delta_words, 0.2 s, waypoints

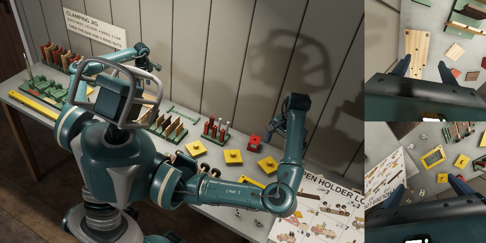R 379 865 800, 1 100 1, -65 0 76, 110. L -154 1057 1381, 1 100 0, -51 0 -86, 70. Base. Camera 1983, 3 68 73, 100 -4 0

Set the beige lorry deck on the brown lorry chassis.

R right 0 ccw 1 L left 40 away 40 ccw 2 B500500500
